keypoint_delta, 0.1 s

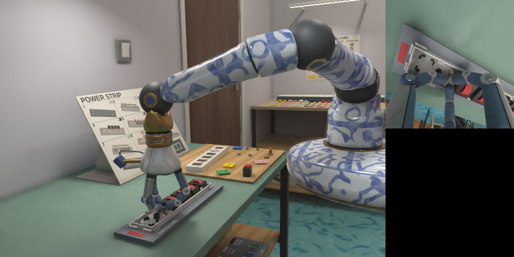R -82 321 731, 0 100 0, 49 0 87, 13, tips 0 -15 133, 12 7 132, -12 7 132. Base. Camera 348, -1 19 98, 100 4 0

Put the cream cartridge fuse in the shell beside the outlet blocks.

R499492499499500495503500504t500500500i501501500m498502501 B500500500
